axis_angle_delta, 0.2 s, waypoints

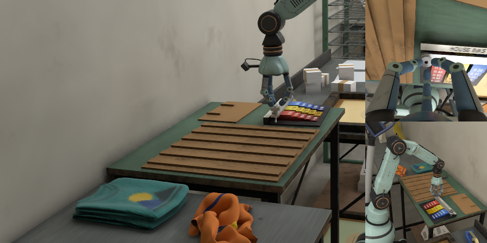R 396 31 78, -1 0 -100, -36 -93 0, 22, tips 0 -17 146, 16 12 147, -16 13 147. Base. Camera -210 1828 559, 45 -85 -27, -89 -45 -7

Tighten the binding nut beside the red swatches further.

position: 0.0 0.0 0.0; gripper: 2.1; thumb: 0.0 -0.2 0.0; index: 0.1 -0.2 -0.1; middle: -0.1 -0.3 -0.1
base: 0.0 0.0 0.0
